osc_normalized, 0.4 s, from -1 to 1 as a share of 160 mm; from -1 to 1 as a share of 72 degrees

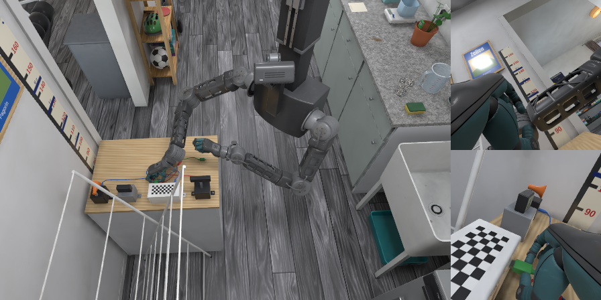R 672 -300 32, 29 11 -95, 72 -68 14, 5, tips 17 32 107, 19 60 108, 7 45 63, -10 43 56. L 441 -214 196, 47 -73 -49, -26 42 -87, 11, tips 18 -28 106, 17 -66 108, 6 -43 74, -10 -40 66. Base. Camera 975 535 1524, -39 -39 -83, -68 73 -2

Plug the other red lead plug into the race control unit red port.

[0.011, 0.029, -0.004, 0.040, 0.000, -0.024, 1.00, 0.006, 0.036, -0.032, 0.006, -0.031, -0.034, 0.000, 0.000, 0.000, 0.000, 0.000, 0.000, 0.000, 0.000, 0.000, 0.000, 0.000, 0.000, 0.76, 0.000, 0.000, 0.000, 0.000, 0.000, 0.000, 0.000, 0.000, 0.000, 0.000, 0.000, 0.000, 0.000, 0.000, 0.000]
